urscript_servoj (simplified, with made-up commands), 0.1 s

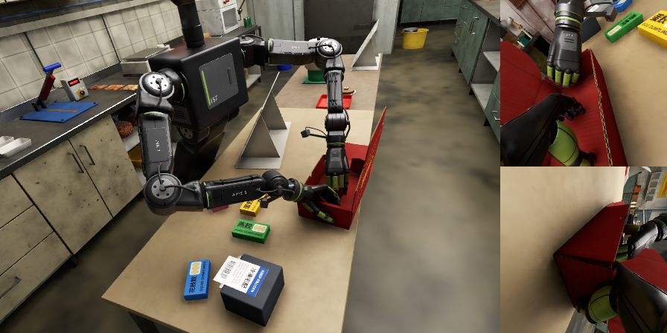R joints 46 39 -74 96 43 -29 -52, 531 -84 807, 75 -2 -66, -10 99 -14, 5, tips 12 34 124, 20 54 124, 4 54 124, -12 52 121, -28 55 109. L joints 83 32 -120 92 83 -19 -3, 469 60 797, 2 0 -100, -41 91 -1, 72, tips 8 -5 124, 20 -90 125, 3 -96 125, -12 -92 122, -28 -93 108. Torso joints 438. Base. Camera 782 -686 1455, -55 62 -56, 80 59 -14
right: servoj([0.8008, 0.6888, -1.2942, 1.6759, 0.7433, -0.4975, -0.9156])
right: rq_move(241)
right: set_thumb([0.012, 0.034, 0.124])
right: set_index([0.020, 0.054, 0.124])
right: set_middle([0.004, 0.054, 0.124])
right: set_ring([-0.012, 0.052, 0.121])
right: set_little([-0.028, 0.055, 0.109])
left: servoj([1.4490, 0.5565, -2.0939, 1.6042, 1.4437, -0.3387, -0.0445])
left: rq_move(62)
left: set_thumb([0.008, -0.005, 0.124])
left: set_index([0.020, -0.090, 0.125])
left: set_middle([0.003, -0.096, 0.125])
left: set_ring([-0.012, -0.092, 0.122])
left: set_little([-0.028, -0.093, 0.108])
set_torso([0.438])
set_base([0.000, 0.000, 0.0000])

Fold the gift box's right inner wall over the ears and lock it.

right: servoj([0.7489, 0.6766, -1.2990, 1.6212, 0.6823, -0.4093, -0.9358])
right: rq_move(255)
right: set_thumb([0.016, 0.050, 0.119])
right: set_index([0.020, 0.050, 0.123])
right: set_middle([0.004, 0.054, 0.123])
right: set_ring([-0.012, 0.051, 0.121])
right: set_little([-0.028, 0.056, 0.109])
left: servoj([1.4255, 0.5524, -2.1017, 1.5893, 1.4666, -0.3330, -0.0687])
left: rq_move(58)
left: set_thumb([0.015, -0.004, 0.124])
left: set_index([0.021, -0.090, 0.125])
left: set_middle([0.004, -0.095, 0.126])
left: set_ring([-0.012, -0.091, 0.122])
set_torso([0.437])
set_base([0.000, 0.000, -0.0001])
